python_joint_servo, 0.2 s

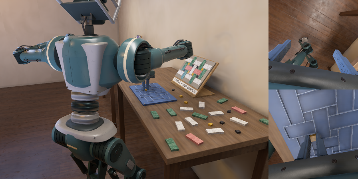R joints 92 21 -106 94 -89 75 27, 455 -54 32, 0 0 -100, 71 -71 0, 15. L joints 132 100 -118 127 -87 104 -90, 293 411 151, 0 0 -100, 86 -50 0, 110. Torso joints 399. Base. Camera -614 -585 485, 81 47 -36, 49 -87 -3
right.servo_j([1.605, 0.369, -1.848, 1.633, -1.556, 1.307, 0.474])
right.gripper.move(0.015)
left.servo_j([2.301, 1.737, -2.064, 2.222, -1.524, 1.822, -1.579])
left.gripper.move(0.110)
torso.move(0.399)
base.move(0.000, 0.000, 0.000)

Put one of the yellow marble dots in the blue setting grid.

right.servo_j([1.603, 0.369, -1.849, 1.632, -1.557, 1.306, 0.465])
right.gripper.move(0.025)
